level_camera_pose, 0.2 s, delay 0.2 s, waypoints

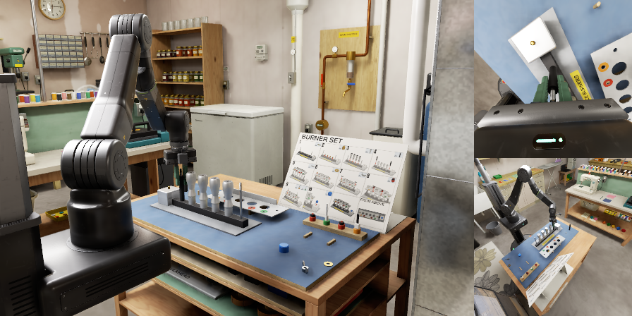R -213 409 1406, 0 100 0, 92 0 40, 17. Base. Camera 524, 0 22 97, 100 2 0
R447602602500600500592500540017 B500500500

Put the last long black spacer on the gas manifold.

R447601602500600500592500540030
